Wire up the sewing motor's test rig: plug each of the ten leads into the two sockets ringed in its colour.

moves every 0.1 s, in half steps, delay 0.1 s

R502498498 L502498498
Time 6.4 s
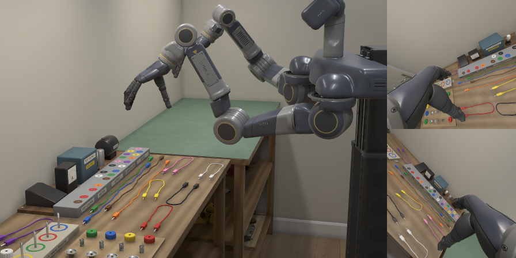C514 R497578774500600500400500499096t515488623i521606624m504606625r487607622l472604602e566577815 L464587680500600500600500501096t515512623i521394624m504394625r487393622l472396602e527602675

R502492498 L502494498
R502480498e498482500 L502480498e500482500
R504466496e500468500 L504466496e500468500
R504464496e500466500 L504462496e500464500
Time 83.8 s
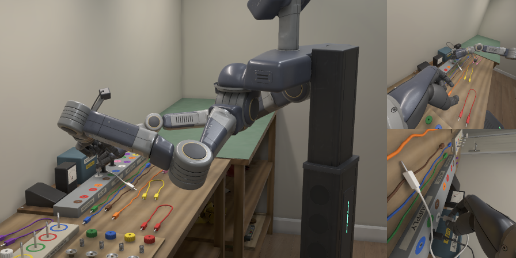C514 R416653742428564527460493409000t517538624i516559625m507545562r490543556l478542550e536618772 L441612640557570542559500419014t515473625i515433625m506457574r490460566l479461559e496603579

R504496502
R502488500500502500500
R502486498e496488504
Rt502519492i504479491
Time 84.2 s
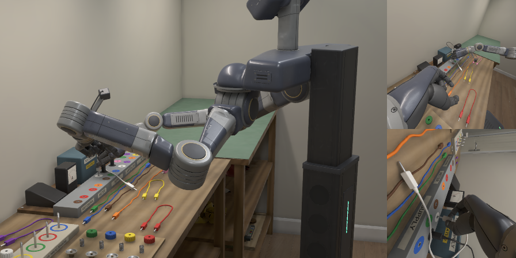C514 R415652742429564527459493409000t517538624i516558625m507545562r490543556l478542550e536618773 L441612640557570542559500419014t515473625i515433625m506457574r490460566l479461559e496603579

Rt501511496i502487495
hold
R502498500
hold
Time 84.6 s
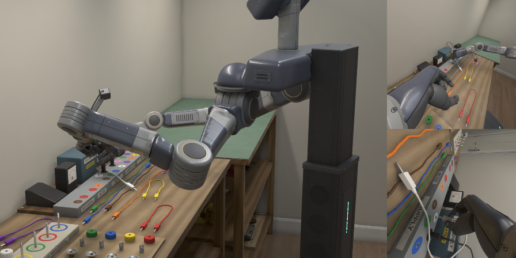C514 R416651742429564528459494409000t517537624i516558625m507545562r490543556l478542550e535617773 L441612640557570542559500419014t515473625i515433625m506457574r490460566l479461559e496603579

hold
hold
R504498504
R504500506
R504504506
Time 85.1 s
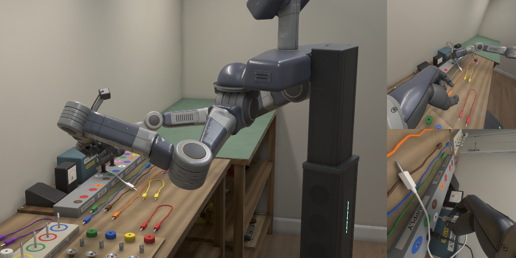C514 R416651742428564528459494409000t517537624i516558625m507545562r490543556l478542550e535617773 L441612640557570542559500419014t515473625i515433625m506457574r490460566l479461559e496603579

R504506502
R504506500
R504504498
R502504500
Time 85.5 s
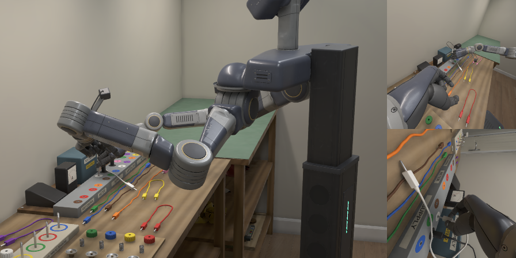C514 R416653743429564527459493409000t517537624i516558625m507545562r490543556l478542550e536617773 L441612640557570542559500419014t515473625i515433625m506457574r490460566l479461559e496603579

R502504500
R502500496
R502498494
hold
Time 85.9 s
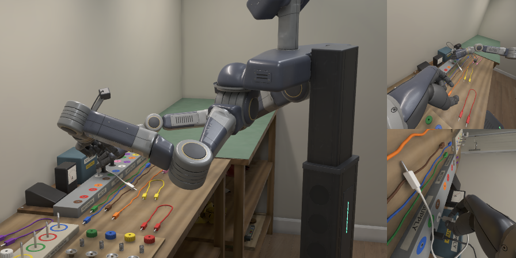C514 R415654742429564528459494409000t517537624i516558625m507545562r490543556l478542550e536618773 L441612640557570542559500419014t515473625i515433625m506457574r490460566l479461559e496603579

R502498498
hold
R502498500500500500500
hold
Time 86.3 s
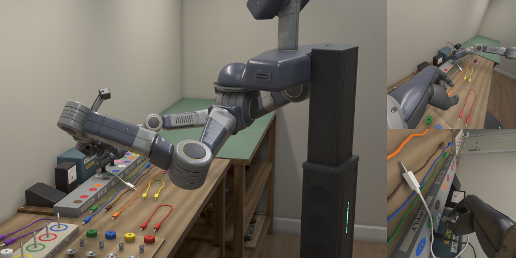C514 R415654742429564528459494409000t517537624i516558625m507545562r490543556l478542550e535618772 L441612640557570542559500419014t515473625i515433625m506457574r490460566l479461559e496603579

hold
R502502502498500486500t501515495i502485495m500500501
R500506504494498472500t502520492i504480492
R500508504492498466500t502521492i504479491
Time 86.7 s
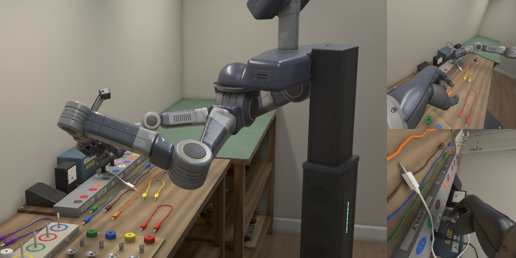C514 R415654742433570527459496409000t516537624i516559625m507545562r490543556l478542550e534616772 L441611640557570542559500419014t515473625i515433625m506457574r490460566l479461559e496603579

R502512504492500468500t503523491i504476489
R504512506496500480500t505527488i501471485
R506514510t508531484i502467481
R506518512t510536480i508465479
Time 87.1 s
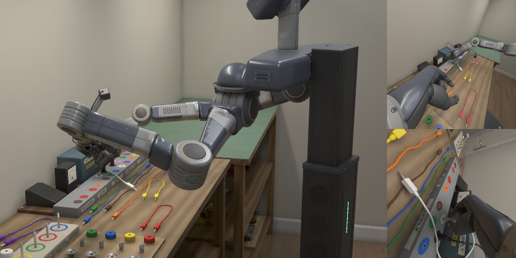C514 R415656742447582523459499409000t513538624i516558625m507545563r490543556l478542550e527610767 L441612640557570542559500419014t515473625i515433625m506457574r490460566l479461559e496603579

R508522512t511539477i509461475
R506526514t512542473i511458471
R506528516t512541474
R506528514t512539475i511456470
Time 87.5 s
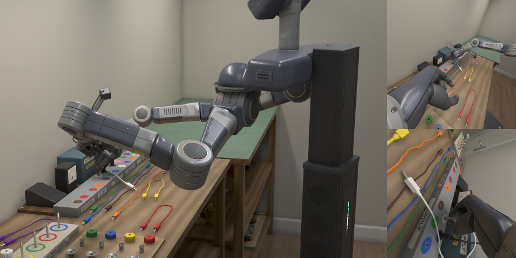C514 R416658743446581522459498409000t514541622i515561625m507545563r490543556l478542550e527611767 L441612639557570542559500419014t515473625i515433625m506457574r490460566l479461559e496603579

Rt510535478i512452469
R506518510
Rt510533480i512451468
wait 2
Rt505518492i505471489
R504516508t500499500i500499500
R504512504t500499500i500501500
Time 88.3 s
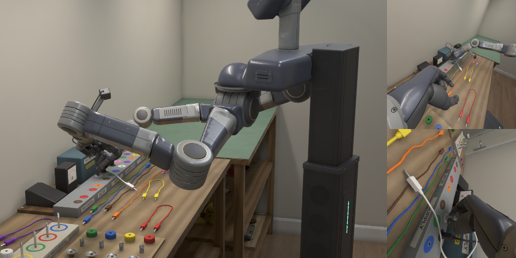C514 R416658743446581522460498409000t514543622i516564625m507545563r490543556l478542550e528611767 L441612640557570542559500419014t515473625i515433625m506457574r490460566l479461559e496603579

R502506500500500500500t500498500i499503500
R500492494t500496500i500502500
R502482490t500499500i500500499
R506476488t500497500i500501500
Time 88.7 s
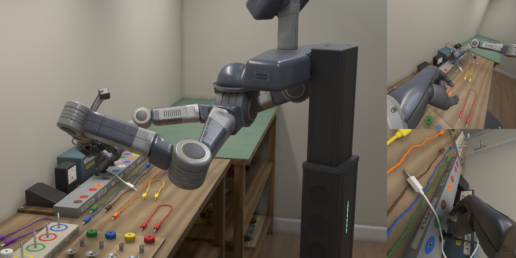C514 R416659743447582522459498409002t514540622i515568625m507545563r490543556l478542550e528612766 L441612640557570542559500419014t515473625i515433625m506457574r490460566l479461559e496603579

R514470488t500499499i500499500e506488518
R522458490i500498500
R530444490t500496499i500498500m500499502r500499502l500499501
R542434488t500492502m500499506r500498504l500499503
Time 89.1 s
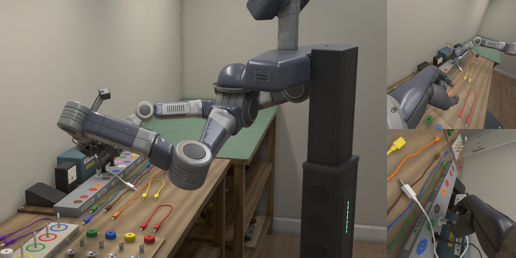C514 R419651740446581522459498409003t514538621i515566625m507545563r490543556l478542550e529609771 L441612640557570542559500419014t515473625i515433625m506457574r490460566l479461559e496603579

R550430486t501491502i500501500m500499504r500496505l501498506
R552434488t501493502m500498505r500498506l501499503e524478538
R548446488m500498504r500500504l501498505e520476532
R530466492t500498501r500501503
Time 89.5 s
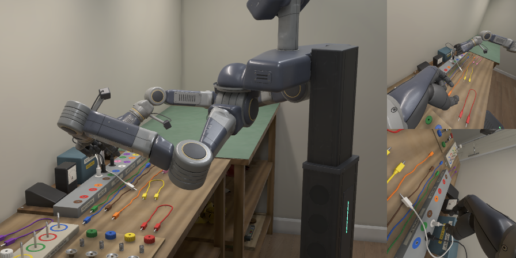C514 R429637737446581522459498409012t515528623i515567625m507542569r490540562l478540555e534605780 L441611640557570542559500419014t515473625i515433625m506457574r490460566l479461559e496603579

R514486496m500500502r500500502
R506496500m500501502r500500502l500500502
Rr500500502
hold
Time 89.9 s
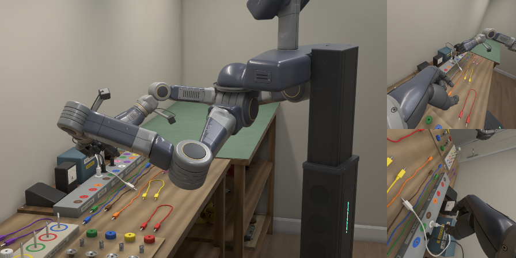C514 R432634736446581522459498409013t515527624i515567625m507542572r490540565l479539559e536603782 L441612640557570542559500419014t515473625i515433625m506457574r490460566l479461559e496603579

Rm499501501
Rm499501501
Rm500501501
Rm500501501
hold
B500499501
B502491509
B506476524
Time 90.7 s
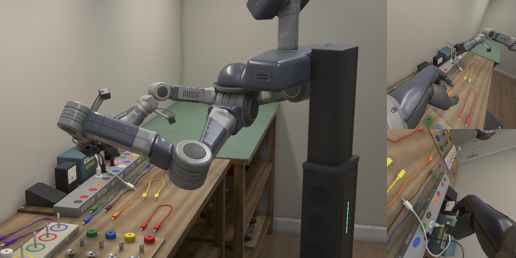C514 R432634736446582522460498409014t515527624i515567625m506544574r490541566l478539560e536603782 L441612640557570542559500419014t515473625i515433625m506457574r490460566l479461559e496603579

B510462538
R506498512498500502500 B512455545
B512455544
B510463536
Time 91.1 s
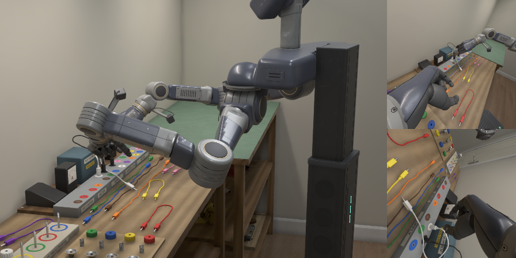C514 R431634736444581516469498405014t515527624i515567625m506544574r490541566l478539560e531604792 L450611641553570547567500425014t515473625i515433625m506457574r490460566l479461559e511603586

B506478523
hold
hold
hold
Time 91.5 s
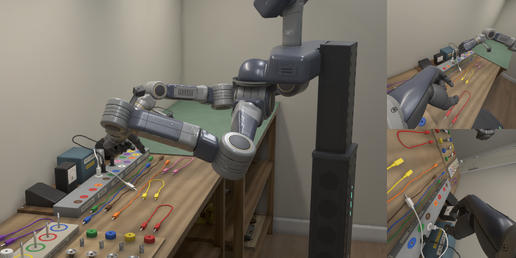C514 R431634737443581512476497403014t515527624i515567625m506544574r490541566l478539560e525604799 L457611644549571551572500431014t515473625i515433625m506457574r490460566l479461559e522603593

hold
hold
hold
hold
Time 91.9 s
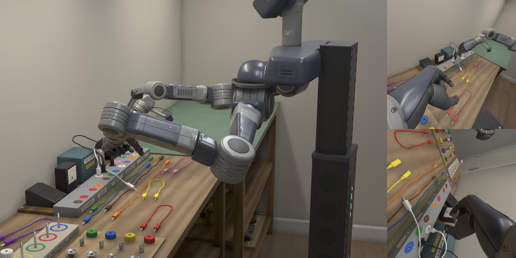C514 R430634735443581512476498403014t515527624i515567625m506544574r490541566l478539560e525604799 L457612641549570551572500431014t515473625i515433625m506457574r490460566l479461559e522603592

hold
hold
R504498500
hold
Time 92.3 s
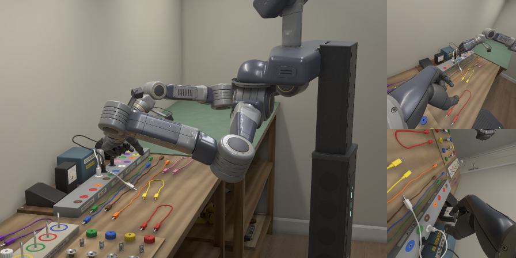C514 R430634735443581512476498403014t515527624i515567625m506544574r490541566l478539560e525604799 L457612642549570551572500431014t515473625i515433625m506457574r490460566l479461559e522603592

R504498504498502498500
R502498502498504494500
R502498498494508484500
R506500498490514474500
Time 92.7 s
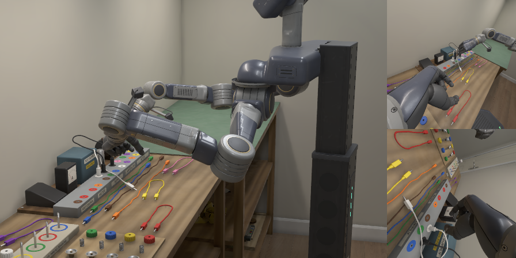C514 R431634735445583512475497403014t515527624i515567625m506544574r490541566l478539560e525603799 L457612642549570551572500431014t515473625i515433625m506457574r490460566l479461559e522603592

R508504500486520466500
R510508500484522460500
R512512500482524460500
R516516500478524462500
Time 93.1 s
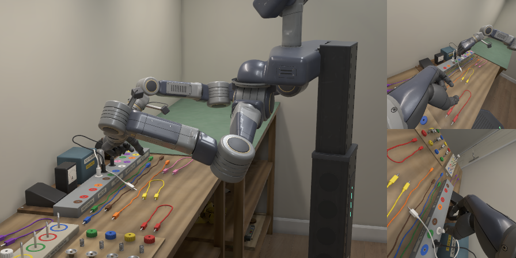C514 R432635735469595509461496408014t515527624i515567625m506544574r490541566l478539560e521600794 L457612642549570551572500431014t515473625i515433625m506457574r490460566l479461559e522603592

R518522500476522462500e492502484
R518526500474522462500
R516530502474522464500
R516536502472522466500
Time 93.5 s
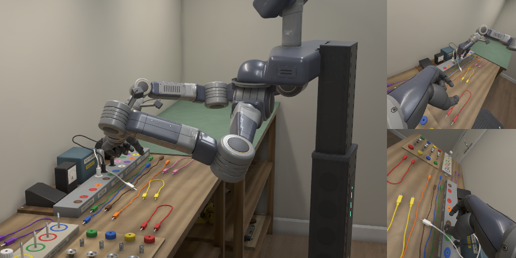C514 R437640734499600495444495417014t515527624i515567625m506544574r490541566l478539560e520601791 L457612642549570551572500431014t515473625i515433625m506457574r490460566l479461559e522603592

R514540502470522468500
R512544504470520472500
R508548504474518478500
R506548504482514484500
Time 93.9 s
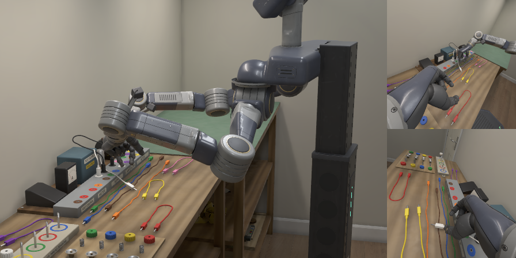C514 R440649733520594471430493429014t515527624i515567625m506544574r490541566l478539560e521608788 L457612642549570551572500431014t515473625i515433625m506457574r490460566l479461559e522603592

R506542502490506492500
R504530500496502498500
R502516500
hold
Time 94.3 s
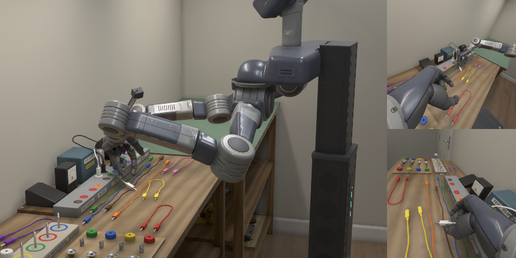C514 R441658733526588461425493434014t515527624i515567625m506544574r490541566l478539560e521613785 L457612642549570551572500431014t515473625i515433625m506457574r490460566l479461559e522603592

hold
R504498502
hold
hold
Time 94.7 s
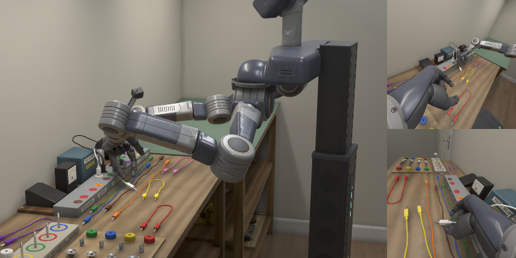C514 R441659733525588461425493434014t515527624i515567625m506544574r490541566l478539560e521613785 L457612642549570551572500431014t515473625i515433625m506457574r490460566l479461559e522603592

hold
R504500498502498500500
R504502496504494502500
R504506492506486508500t501506499i501494499r500500499l501500499
R506510488510480512500t500502500i500497500r500499500l501500500
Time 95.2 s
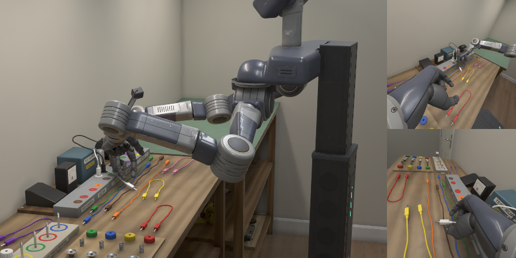C514 R441660733526589463426493433014t515527624i515567625m506544574r490541566l478539560e521612784 L457612642549570551572500431014t515473625i515433625m506457574r490460566l479461559e522603592

R508514486512478512500t501508498i501493498r500500499l500500499
R508518490510478510500t500499501i499501501r500500501l500500501
R506520494506486506500t501507498i501494498m500500499r500500499l500500499
R504518498502494504500t501513496i502487496m500500497r500500497l500500498
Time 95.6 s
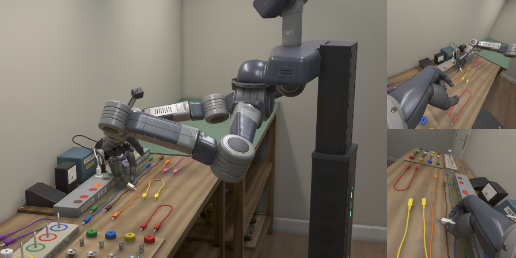C514 R441664731523594475440493421007t515532624i516563625m506544574r490540566l479539559e519611779 L457612642549570551572500431014t515473625i515433625m506457574r490460566l479461559e522603592

R504514500t499497501i499502501m500500501r500500501l500500501
Rt499492502i498508502r500500502l500500501
R504504502t499489503i498510503m500500502r500500502
Rt500501500i500499500
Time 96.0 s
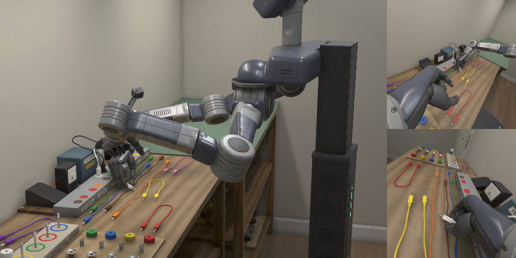C514 R441666730522594475441493420008t515531624i515564625m506544574r490540566l478539559e518612778 L457612642549570551572500431014t515473625i515433625m506457574r490460566l479461559e522603592

Rt501510498i502491498m500500498r500500498l500500499
Rt500505500i500496500m499500500r499500500l501500500
R504496500t500504500i500497500m500500501
Rt500505499i500495499m500500501
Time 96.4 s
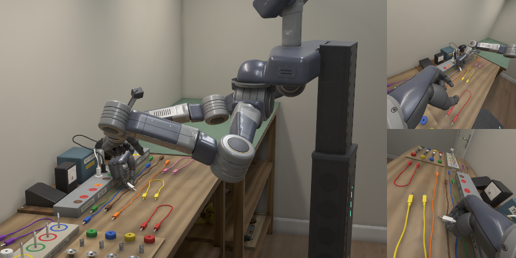C514 R441667730523594475441493420003t515534624i516560625m506544574r490540565l479539559e518612777 L457612642549570551572500431014t515473625i515433625m506457574r490460566l479461559e522603592

Rt502516494i503484494m500500497r500501497l500500498
Rt503525488i505476488r501500497
Rt503525488i505476488m500500497l501500497
Rt503526489i505475488m500500497r500500497l501501497
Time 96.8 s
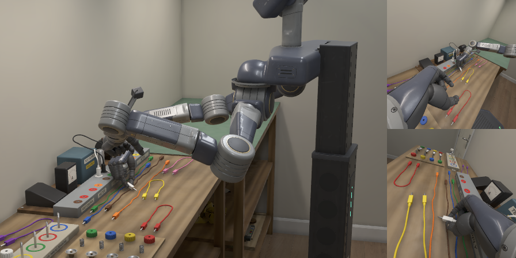C514 R441667730523594475441493420000t515537623i516558624m506544572r490540563l479539557e518612778 L457612642549570551572500431014t515473625i515433625m506457574r490460566l479461559e522603592

Rm500500497
Rm500500497r500500497l500500498
Rm500500497r500500497l500500498
hold
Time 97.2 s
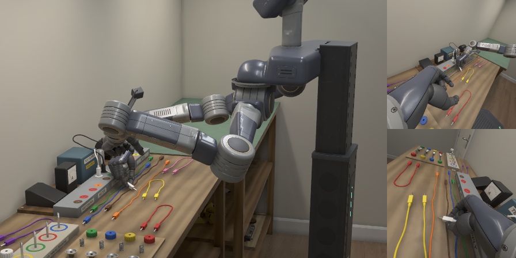C514 R441667730523594475441493420000t514537623i516557624m506544568r490540560l479540555e518612778 L457612642549570551572500431014t515473625i515433625m506457574r490460566l479461559e522603592

Rt505526488m500500497r500501497l500501498
hold
Rm500500497l500501498
Rr499501499
hold
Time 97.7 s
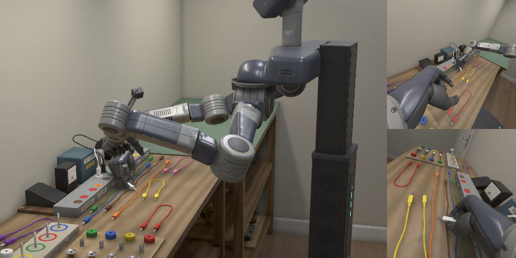C514 R441667730523594475441493420000t515537623i516558624m506544564r490541557l478541552e518612778 L457612642549570551572500431014t515473625i515433625m506457574r490460566l479461559e522603592

R504496500m500501499r500501499l500501499
R504492502
R506476504504500504500e502490522
R508458508506498508500
R518444520512496516500
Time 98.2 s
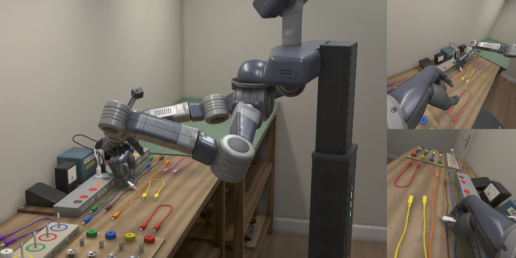C514 R441664731521595477441494420000t515537623i516558624m506545563r490542556l478542551e519611780 L457612642549570551572500431014t515473625i515433625m506457574r490460566l479461559e522603592

R526434532518496526500
R536434548522494534500
R540438562524492538500
R534448572524490540500e556494574
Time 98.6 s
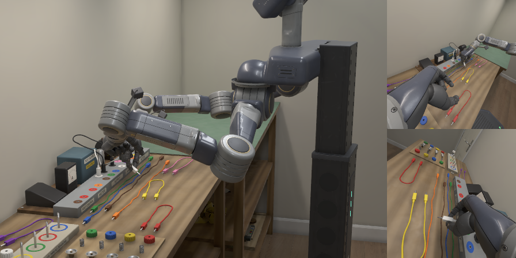C514 R444653736508599487444494417000t515537623i516558624m506545563r490542556l478542550e527610796 L457612642549570551572500431014t515473625i515433625m506457574r490460566l479461559e522603592

R524456574524490540500e556494564
R510468572526490542500e550500548
R492478568524490542500e544506534
R474488560522490542500
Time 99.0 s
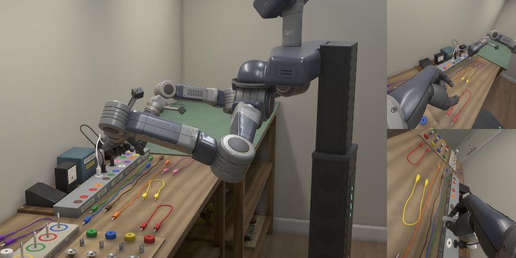C514 R449642755472596508453494412000t515537623i516558624m506545563r490542556l478542550e539610811 L457612642549570551572500431014t515473625i515433625m506457574r490460566l479461559e521603592

R462496550522492544500
R454508538520492546500
R452518530520492544500
R462530520516492538500
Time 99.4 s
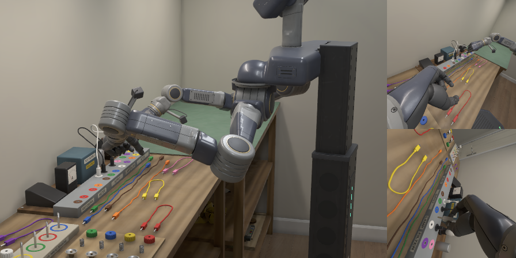C514 R439640767442579519461494408000t515537623i516558624m506545563r490542556l478542550e546615813 L457612642549570551572500431014t515473625i515433625m506457574r490460566l479461559e521603592

R474538512512494532500
R488538506508496520500
R498534504504498510500e508516492
R502522502
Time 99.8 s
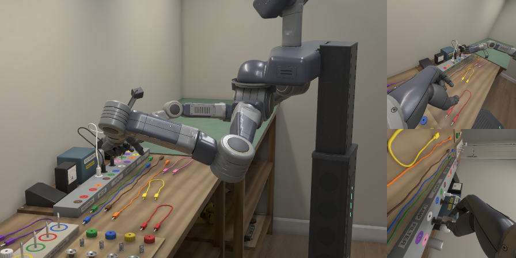C514 R432647770425562523466495406000t515537623i516558624m506545563r490542556l478542550e549623809 L457612642549570551572500431014t515473625i515433625m506457574r490460566l479461559e521603592

R502510500t506526488i505476489r499501500
hold
hold
hold
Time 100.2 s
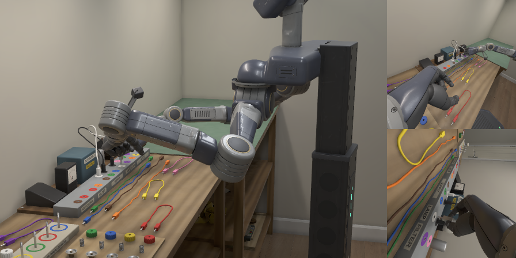C514 R431651770423560523467495406000t515537623i516558624m506545563r490543556l478542550e550624809 L457612642549570551572500431014t515473625i515433625m506457574r490460566l479461559e522603592

hold
hold
R504502502502500500500
R506506504504500498500
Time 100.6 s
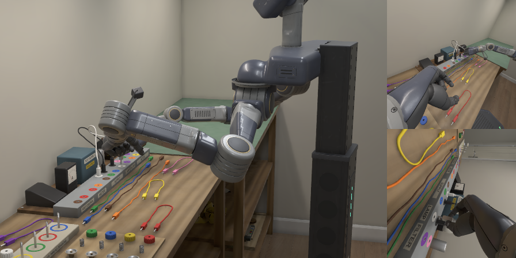C514 R432651770423560523467495406000t516537623i516558625m506545563r490543556l478542550e550624809 L457612642549570551572500431014t515473625i515433625m506457574r490460566l479461559e522603592

R506506504504500498500
R504504502
R502508500
R502512500
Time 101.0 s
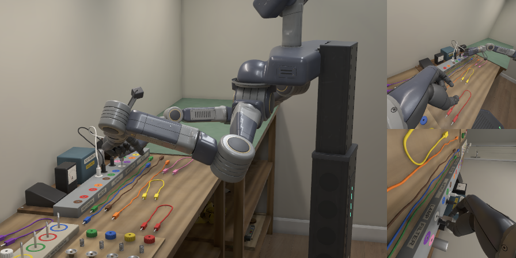C514 R432652770424560525467497406000t516537623i516558625m506545563r490543556l478542550e550624809 L457612642549570551572500431014t515473625i515433625m506457574r490460566l479461559e522603592

hold
hold
hold
hold
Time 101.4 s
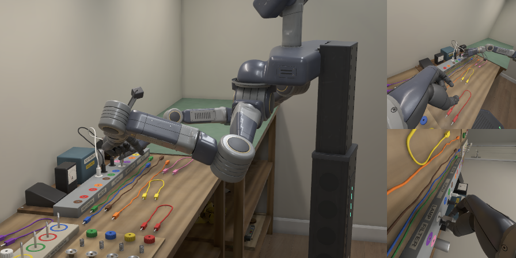C514 R432654770424560525467497406000t516537623i516558625m506545563r490543556l478542550e550625809 L457612642549570551572500431014t515473625i515433625m506457574r490460566l479461559e521603592

hold
hold
R502502502496500482500
R500506504494500466500t506537480i508465479l500500501
R498508504494500460500t507541475i509460474
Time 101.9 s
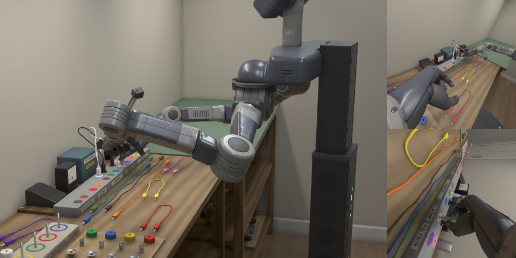C514 R432654770430567524467499406000t516537623i516558625m506545563r490543556l478542550e548623809 L457611642549570551572500431014t515473625i515433625m506457574r490460566l479461559e521603592

R498512506494500460500t508542474i510459473
R502512508496500476500i510458472l501500500
R508516510
R510522512
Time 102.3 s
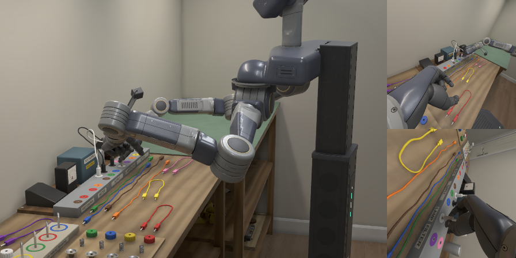C514 R432656771445581521467502405000t515540623i516560625m506545563r489543556l478542551e539616807 L457612642549570551572500431014t515473625i515433625m506457574r490460566l479461559e521603592

R510524512500500498500t507537476i511455470
R508522510t505536476i511453470
R508524510
R510522510
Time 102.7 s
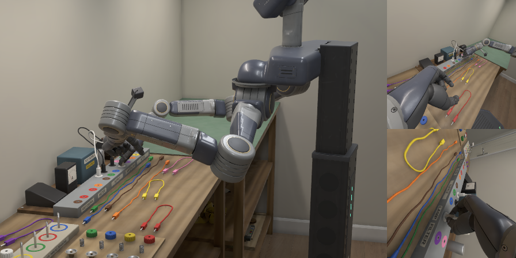C514 R432658772445581520467501405000t518546620i515565626m506545563r489543556l478542551e540617807 L457612642549570551572500431014t515473625i515433625m506457574r490460566l479461559e521603592

R508522508
hold
Rt504531479
hold
hold
